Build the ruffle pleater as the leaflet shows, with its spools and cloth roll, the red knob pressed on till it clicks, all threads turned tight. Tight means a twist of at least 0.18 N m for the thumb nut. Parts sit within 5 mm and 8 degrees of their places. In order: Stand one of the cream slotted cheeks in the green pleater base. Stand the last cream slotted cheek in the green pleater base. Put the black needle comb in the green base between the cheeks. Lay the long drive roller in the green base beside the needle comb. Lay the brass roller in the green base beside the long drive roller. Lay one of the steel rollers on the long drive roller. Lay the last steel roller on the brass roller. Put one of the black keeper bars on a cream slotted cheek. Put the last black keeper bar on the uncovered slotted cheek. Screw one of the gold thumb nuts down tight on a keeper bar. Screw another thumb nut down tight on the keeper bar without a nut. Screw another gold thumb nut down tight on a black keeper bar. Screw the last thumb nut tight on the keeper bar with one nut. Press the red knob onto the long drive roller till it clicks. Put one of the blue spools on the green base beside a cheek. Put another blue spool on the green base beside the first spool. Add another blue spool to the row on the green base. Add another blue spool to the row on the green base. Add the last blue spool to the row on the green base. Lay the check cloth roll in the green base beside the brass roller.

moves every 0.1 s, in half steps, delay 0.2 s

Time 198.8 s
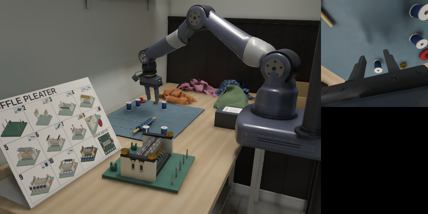C518 R494612621511598517414501550043e544511565

R505512605506430500500
R504514587506442502500
R504516570504458501500
R501524543504478501500
R499530519
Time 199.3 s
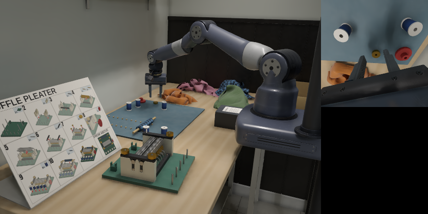C518 R496616649498597523400500492043e549527577

R500518504
R500504500
hold
hold
hold
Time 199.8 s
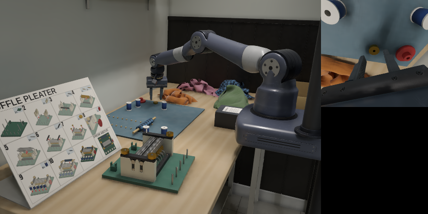C518 R496620653497597524401500486043e549532579

hold
hold
R499498497
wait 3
R503504499
R503512499500498500500
R503518499
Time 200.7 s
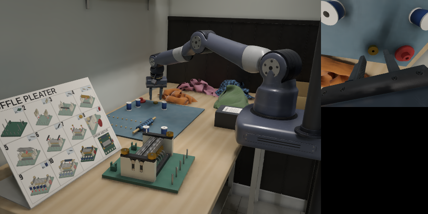C518 R496621653496597524401500486043e549533579

R503520499
R503518499
R501512498
R501506498
hold
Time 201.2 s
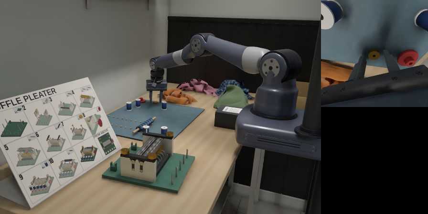C518 R496626653496597524401500486043e549536579

hold
R501498498500500500460
R501498498500500500460
R503498499500500500460
hold
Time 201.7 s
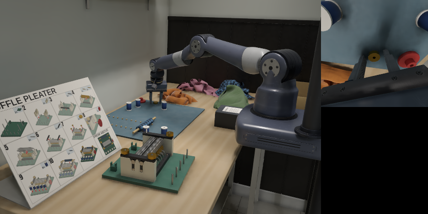C518 R496626653496597524401500486036e549537579

hold
hold
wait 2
R501480496
R501462487
R497452456500492500500
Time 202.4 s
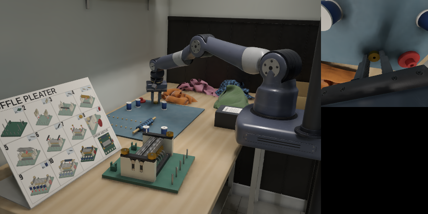C518 R496625653496597524401500486026e549535579

R496454419498482499500
R497460390500474500500
R497470373500470500500
R497476366498468499500
R497480366498470499500
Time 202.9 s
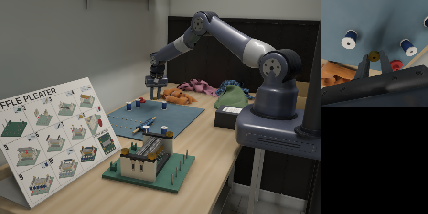C518 R494614630492597524405500468026e549507568

R497480366498470499500
R495478366498470499500
R495478366498470499500
R495478366500468500500
R497478366500470500500
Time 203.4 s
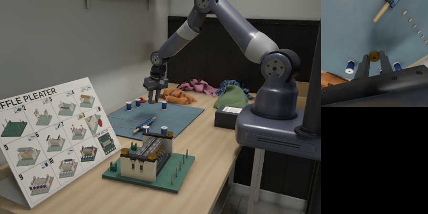C518 R493609594486597520418500442026e549488550

R496478368498470499500
R496478368498468499500
R496480370498470499500
R495480366498470499500
R494478367497470501500
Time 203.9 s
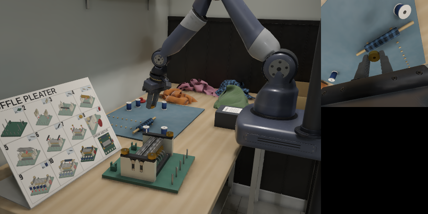C518 R492603558481597515439501421026e550477531

R496478368497468501500
R496478368500468500500
R494478367500468500500
R493482371498470499500
R494488385498472499500
